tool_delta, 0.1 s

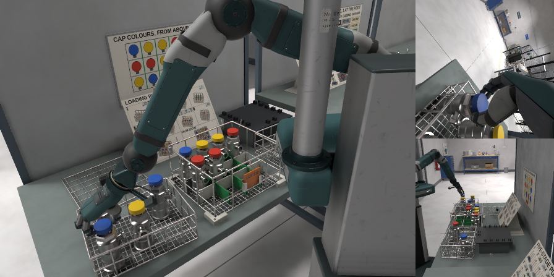R -300 539 583, -18 92 34, -87 1 -48, 43, tips 15 17 125, 24 75 126, 7 75 125. Base. Camera 1443, -3 46 89, 100 6 0

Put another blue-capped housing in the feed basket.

R501500504499499500483t500504500i500498500m500495500 B500500500
